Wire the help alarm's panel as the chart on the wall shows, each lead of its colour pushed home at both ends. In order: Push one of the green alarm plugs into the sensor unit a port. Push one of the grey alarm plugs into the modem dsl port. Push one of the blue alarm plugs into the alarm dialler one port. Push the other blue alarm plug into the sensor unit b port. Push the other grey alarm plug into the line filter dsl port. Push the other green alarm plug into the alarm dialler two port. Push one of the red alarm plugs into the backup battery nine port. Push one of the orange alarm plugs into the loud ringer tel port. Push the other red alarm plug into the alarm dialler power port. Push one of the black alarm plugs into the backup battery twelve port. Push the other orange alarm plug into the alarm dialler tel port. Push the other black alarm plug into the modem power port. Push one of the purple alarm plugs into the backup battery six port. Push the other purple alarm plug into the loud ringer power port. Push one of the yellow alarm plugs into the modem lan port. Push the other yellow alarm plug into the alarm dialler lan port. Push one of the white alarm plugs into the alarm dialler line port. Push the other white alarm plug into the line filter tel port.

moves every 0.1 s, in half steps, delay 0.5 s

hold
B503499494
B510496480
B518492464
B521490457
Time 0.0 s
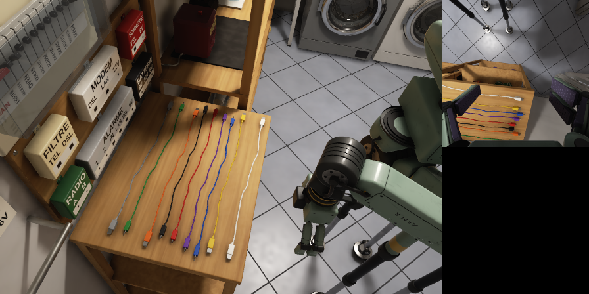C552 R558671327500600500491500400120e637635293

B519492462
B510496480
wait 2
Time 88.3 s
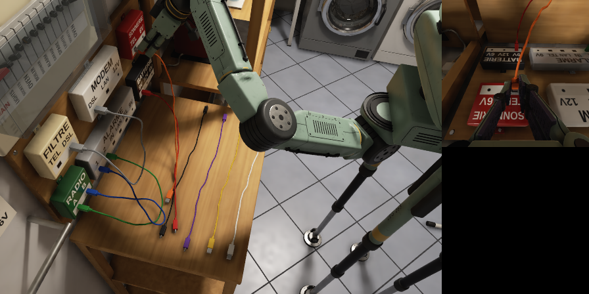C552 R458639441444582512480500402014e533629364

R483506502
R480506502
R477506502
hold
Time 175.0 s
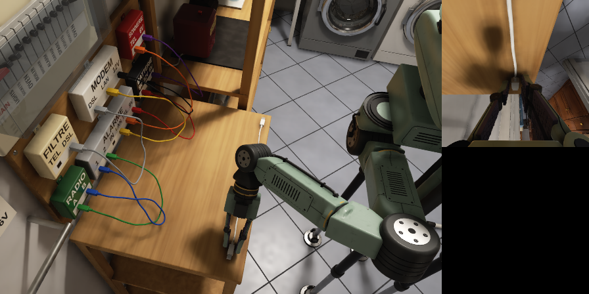C552 R521711331486582444597500475023e592640303

hold
R500500500
R499492502
R499478504
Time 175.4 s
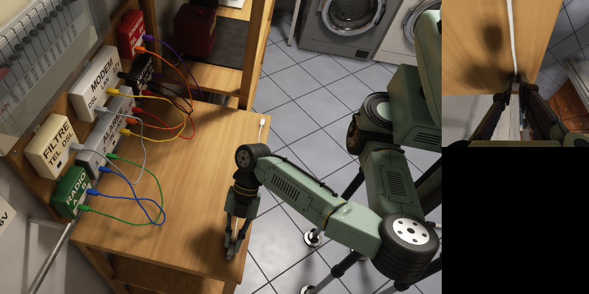C552 R521712332486582444597500476014e591640303

R502456507
R500440513500504500500e509470508
R480434530500524500500e504466511
R455440548501544498500e494474511
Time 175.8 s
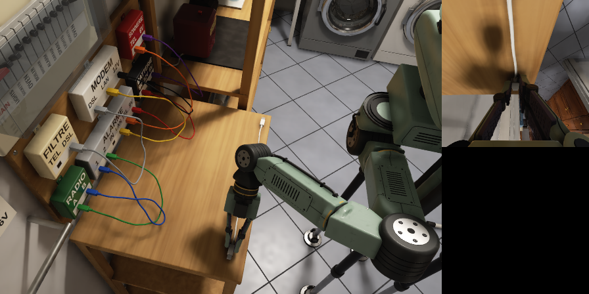C552 R521711332486582444597500476014e591640303

R436452561500556500500e481486510
R423458568500562500500e475494508
R420464569500562500500e471504507
R417464572502564501500e469510506
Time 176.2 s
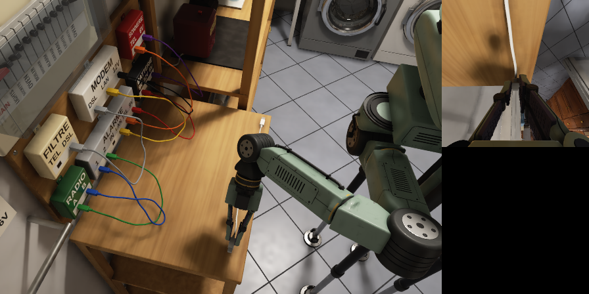C552 R521701334484582445596500472014e593636304

R419468570502564501500e471514504
R421470570502564501500e469514506
R420472571500564503500e465522505
R420472571500564503500e460524508
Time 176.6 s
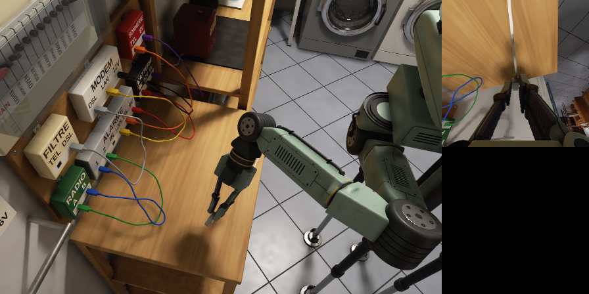C552 R507691347464582456577499436014e589632307

R416474573502564501500e451528512
R413476571502562501500e443530518
R407482566502556501500e434530526
R406490557500544503500e431526534
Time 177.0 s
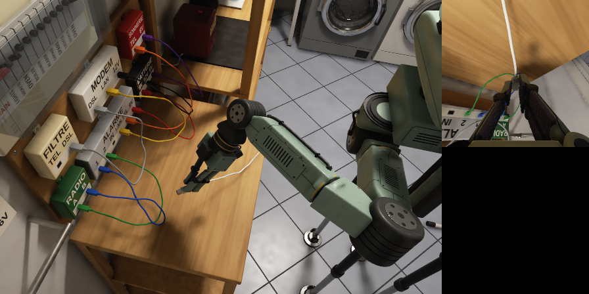C552 R490684362448582477541499409014e582634308

R410496543500528503500e433522538
R423502527502512501500e445514535
R447504513502504501500e463508526
R468502504e479504516
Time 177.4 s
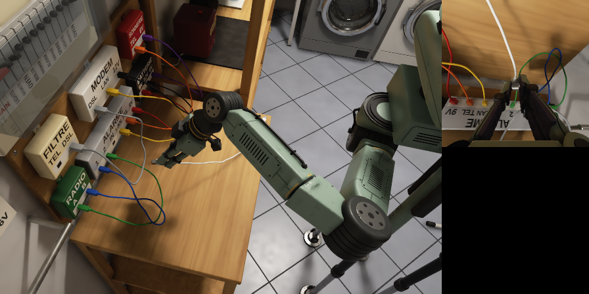C552 R472679377443582502496500400014e571639311

R484500500
hold
hold
hold
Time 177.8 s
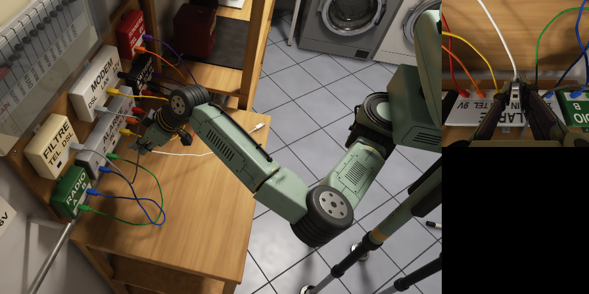C552 R455678385445582513479501402014e558643319

R500502500
hold
hold
hold
R490500502
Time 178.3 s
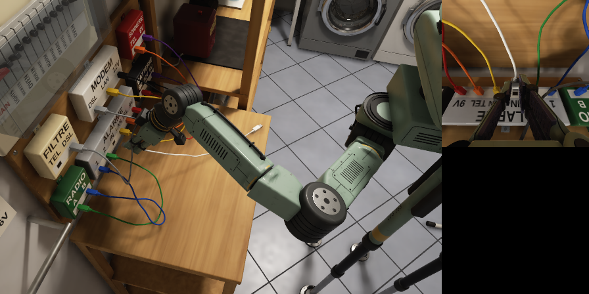C552 R452678386444582513478500402014e555644321

R483500504
R479500506
R481500505
R482500503
R485500503
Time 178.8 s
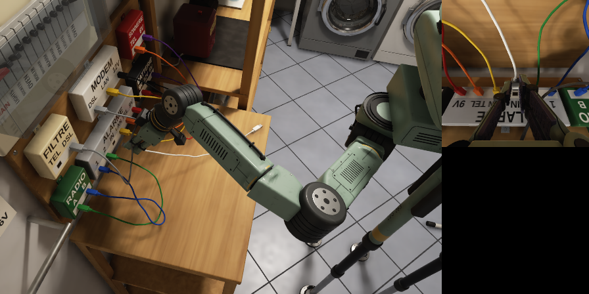C552 R452678386444582513478500402014e555644321

R487500503
R486500504
R487502503
R487502503
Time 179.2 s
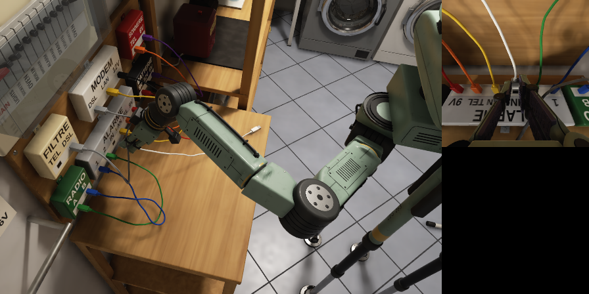C552 R448678387444582513478500402014e552644324

R487504503
R487504503
R485506503e494496508
R482506503
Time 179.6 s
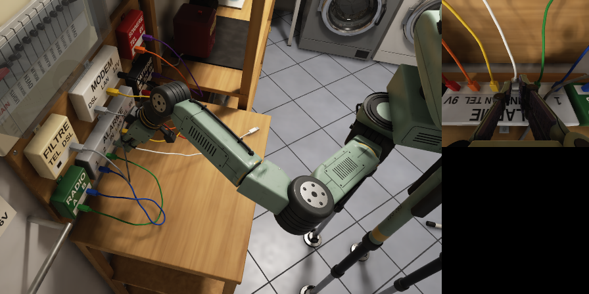C552 R445678387444582513479500402014e550645326

R482506503
R485504503
hold
R485506503
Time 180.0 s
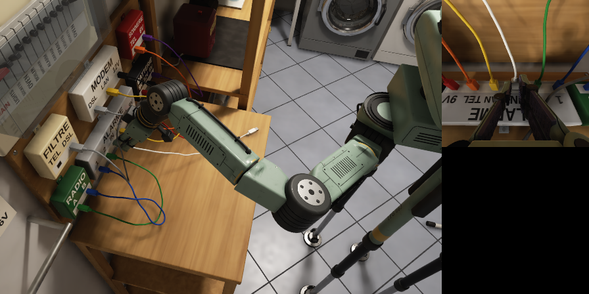C552 R444678388445582512478500402014e549645327

hold
hold
R492502501
R497498500500500503510
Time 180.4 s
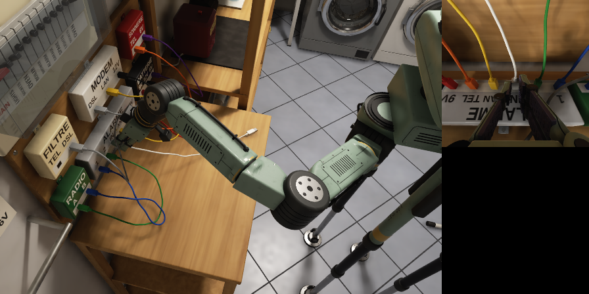C552 R443678388445583512478500402014e548644328

R499498502500500503509
R499498502
hold
R501498498
R507490498
R517480496
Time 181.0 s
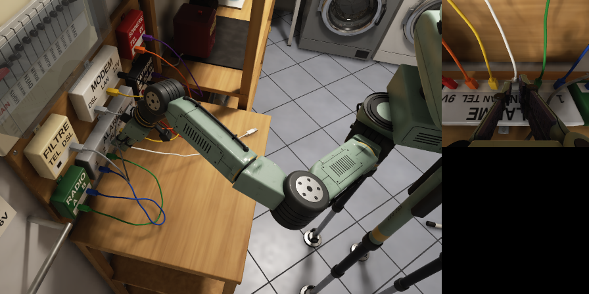C552 R443678388445583512478500402014e548644328

R532464493
R547448490e533470478
R561424486e543458476
R570406485e546454479
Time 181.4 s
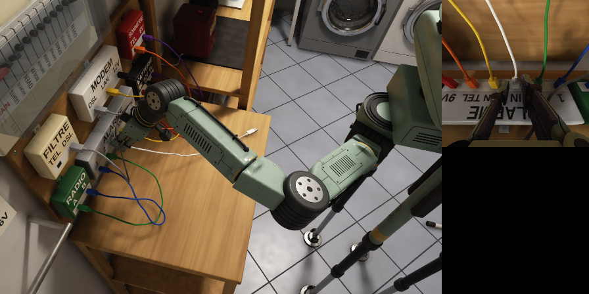C552 R443678388444582512478500402023e548644327

R572396485e548452483
R575392487500504500500e540468483
R579398498500516500500e526492485
R582412511501530498500
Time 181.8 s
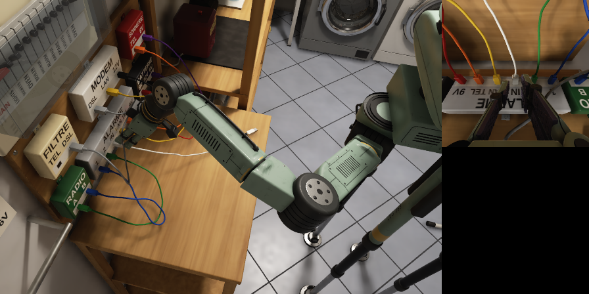C552 R449671387444582512478500402023e552641324

R575454528500548497500
R570494545498562499500
R566530552500568500500e491562482
R569548552501572498500e490570484
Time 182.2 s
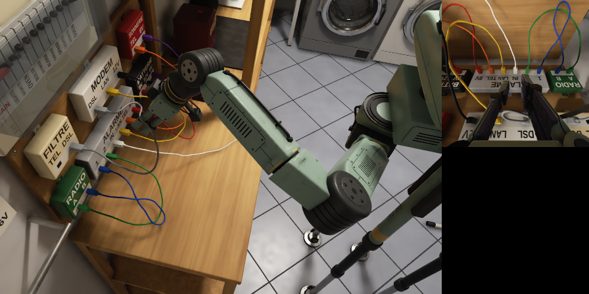C552 R464650384444582513478500403023e562632320

R573560550501572498500
R576564550500570497500
R581570549500570497500e491566495
R585572547501572498500e495560496
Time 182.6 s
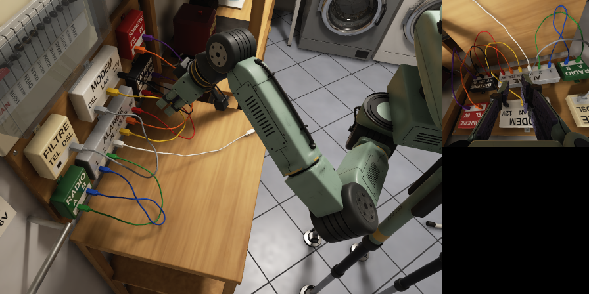C552 R480639389450582529449499414023e565636316

R591572544501570498500
R592574545501570498500
R588576544498570499500
R580578545498570499500e467562530
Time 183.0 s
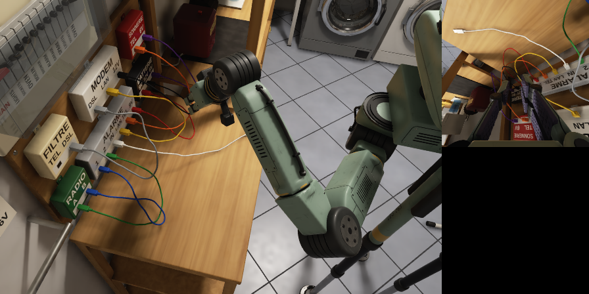C552 R495650399471582549414500449023e562652314

R567580548500572497500e461556538
R554582550500570497500e452556551
R539584553500568500500e447552560
R529586553500566500500e449540562
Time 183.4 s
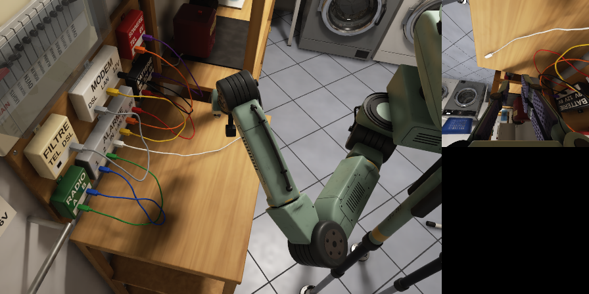C552 R514665409498582558400500498023e560666314

R520580545500556500500e459520549
R515568536500544500500e468500539
R508548522499528502500e479486522
R503530513499516502500e488488511
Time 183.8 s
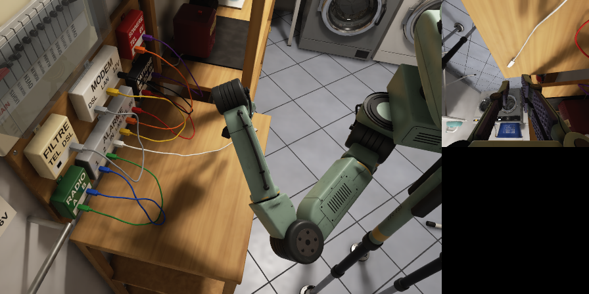C552 R529682418527582551412500547023e553679322

R501514506500508500500e495492503
hold
R500500500
hold
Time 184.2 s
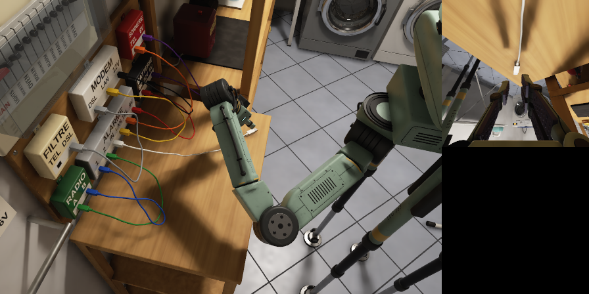C552 R533699428546582535438500579023e544684333

hold
hold
R502512501
R505524504502498501500
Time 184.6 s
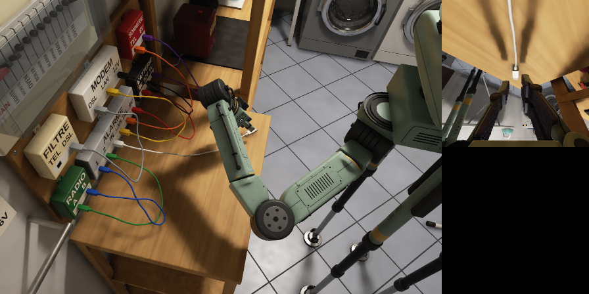C552 R534703430548582531445501584023e542682334

R507534504
R506534502
R503528503
R502518501e504502495
R500508500e501498498
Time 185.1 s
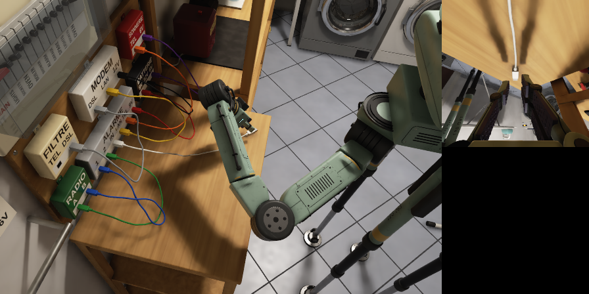C552 R534704430548582531445500583023e542683334

R500502500500500500477
R500502500
hold
hold
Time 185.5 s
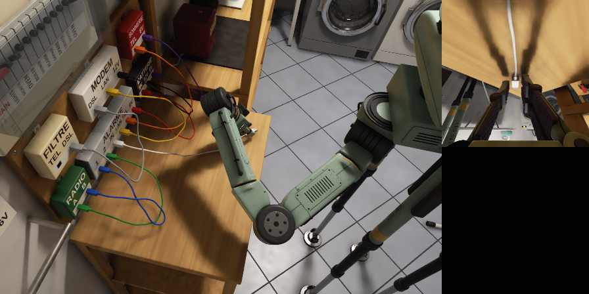C552 R535711431548582532444500583023e544688334

hold
hold
hold
hold
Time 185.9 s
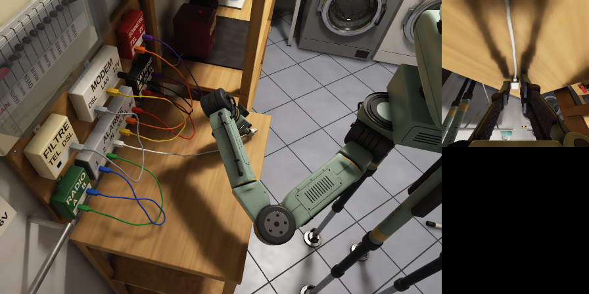C552 R535712431548582532444499583015e544688333

R500500500
R498490499
R495478493500496500500
R490458481500490500500
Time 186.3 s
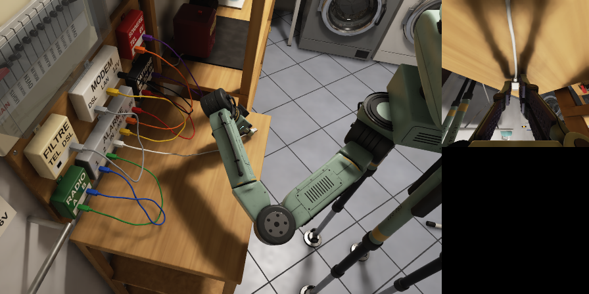C552 R535712431548582532444499583014e544688333

R487442466500480500500e517468470
R483432442500464500500e544462440
R477428421500450500500
R470422410500442500500
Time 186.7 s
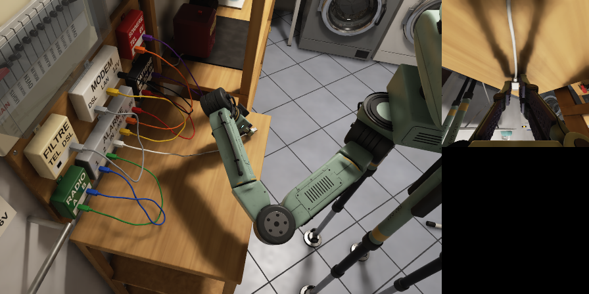C552 R535711431548582532444500583014e544687333

R465420411500440497500
R452422416500442497500e567456447
R440422419500442500500e558448458
R429424429500446500500e537446474
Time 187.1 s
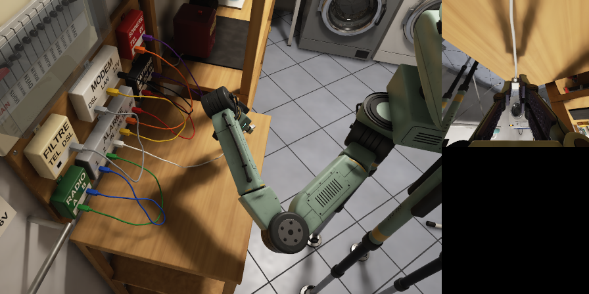C552 R532698421539582541428499570014e549682326

R418426432500448500500e522446482
R413428436500450500500e511446493
R410428439499450502500e507442498
R410428439499450502500e503436503
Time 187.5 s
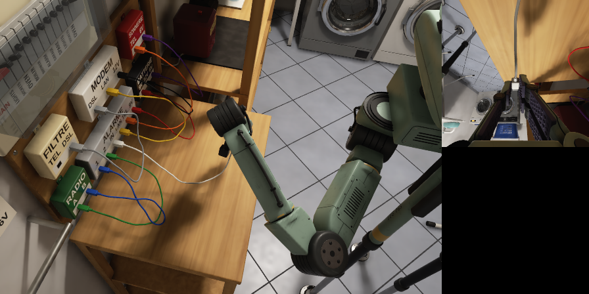C552 R523681402519582554406500533014e565674312

R412428437499450502500e499436507
R413426436499448502500e500436510
R417428437500448503500e501440511
R417426431500446503500e497436516
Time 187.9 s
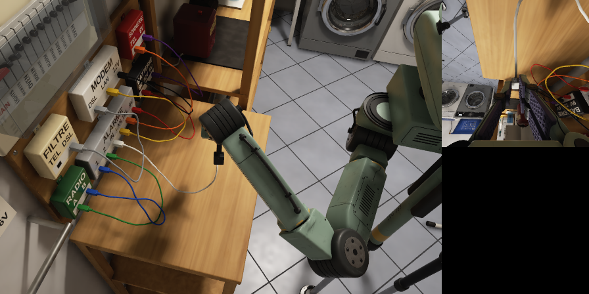C552 R506665388498582558400501496014e570663308

R419428428499446502500e495434522
R421432427499444502500e491436526
R418432424499442502500e488434534
R416442420499440502500e481438539
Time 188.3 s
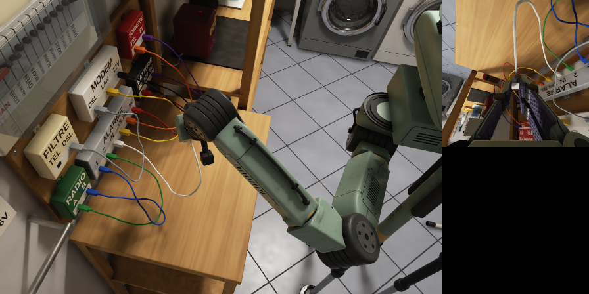C552 R488650375478582553408501460014e570650309

R415456417499438502500e467462540
R413486417499438502500e459484537
R415518430499446502500e462496531
R428544459497464503500
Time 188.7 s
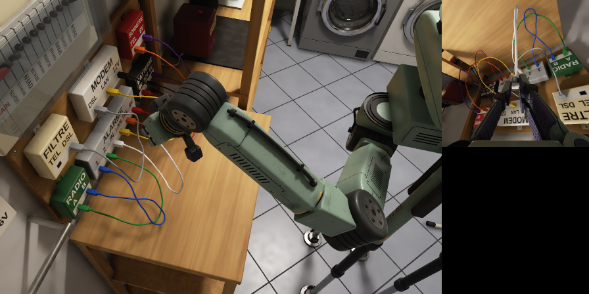C552 R471634359459582540431501428014e569636314

R446554487496484502500
R463548501497494500500
R478532505
R492516504
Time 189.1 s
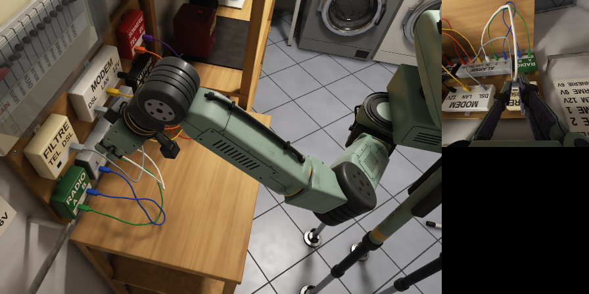C552 R453628342446582520468501405014e562627322

hold
hold
hold
hold
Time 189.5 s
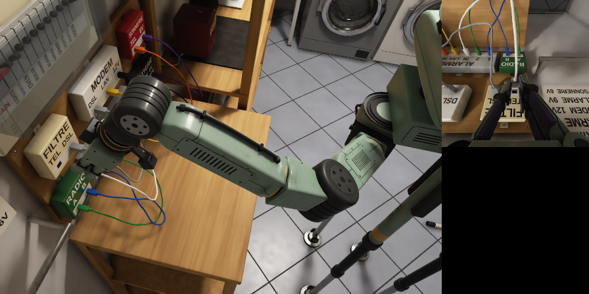C552 R443637339444582512479500402014e556630326

R490500502
R481500505
R475502508
R476502506
R481500505
R485500503
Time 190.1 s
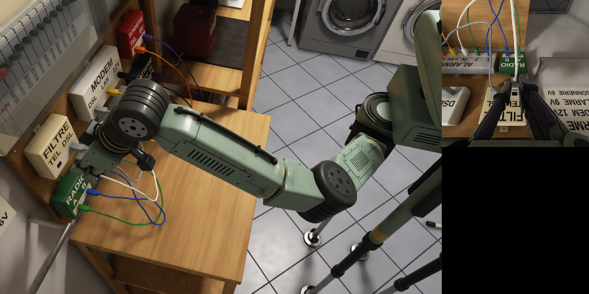C552 R442638339444582512479500402014e556631326

R487500503
R487500503
R487502503
R487504503
